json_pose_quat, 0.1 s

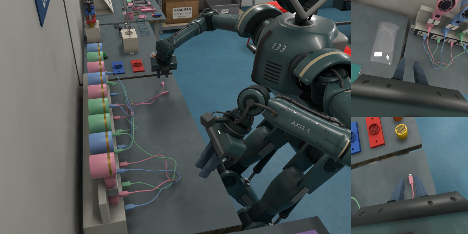R 388 -449 55, -2 -52 -86, -100 4 0, 26. L 436 350 220, 52 0 -86, 0 -100 0, 23. Base. Camera 627 926 791, -17 -80 -57, -98 22 -1
{"right": {"position": [0.388, -0.449, 0.055], "rotation": [0.195, 0.669, -0.693, 0.185], "gripper": 0.026}, "left": {"position": [0.436, 0.350, 0.220], "rotation": [0.000, 0.964, -0.002, 0.268], "gripper": 0.023}, "base": [0.000, 0.000, 0.000]}

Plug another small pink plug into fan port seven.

{"right": {"position": [0.389, -0.449, 0.052], "rotation": [0.194, 0.671, -0.692, 0.185]}}
